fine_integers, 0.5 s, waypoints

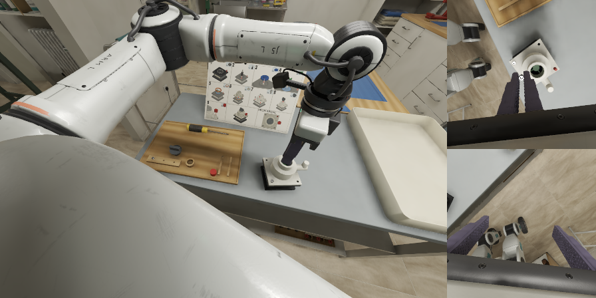R 321 -320 266, 0 0 -100, -50 -86 0, 128. L 427 13 184, -1 0 -100, 100 9 -1, 10. Base. Head 32 52. Camera 133 40 525, 52 32 -79, 53 -85 0
32050,-31997,26587,-30291,8200,-28,12800,42675,1279,18359,-21150,-23118,61,969,0,0,0,5577,9136

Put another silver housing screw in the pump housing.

32046,-32003,26577,-30275,8193,-15,12800,45160,-5502,10774,-21492,-22895,-44,0,2,1,0,5570,9136
